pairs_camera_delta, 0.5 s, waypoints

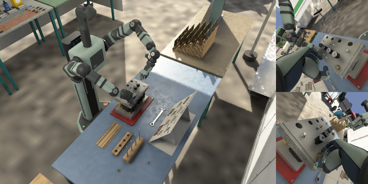R -53 66 1606, 1 68 73, 47 -65 60, 11, tips 14 22 90, 15 56 92, 6 37 62, -8 34 55. L 48 -103 1651, 2 68 74, 71 -53 47, 15, tips 14 -20 91, 14 -58 91, 5 -37 63, -8 -34 55. Base. Camera 1428, -1 -68 -74

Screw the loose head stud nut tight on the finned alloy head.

R: position x=-1 y=+0 z=+1 rotation rx=+0.1 ry=-10.7 rz=-11.5 grip=-5 thumb thumb_x=+1 thumb_y=+3 thumb_z=+0 index index_x=+1 index_y=-6 index_z=-1 middle middle_x=+0 middle_y=+0 middle_z=+0 ring ring_x=+0 ring_y=+0 ring_z=+0 | L: position x=+0 y=+0 z=+0 rotation rx=+0.0 ry=+0.0 rz=+0.1 grip=-1 thumb thumb_x=-1 thumb_y=+0 thumb_z=-1 index index_x=+0 index_y=+0 index_z=+1 middle middle_x=+0 middle_y=+0 middle_z=+0 ring ring_x=+0 ring_y=+0 ring_z=-1 | base forward=+0 left=+0 turn_left=+0.0
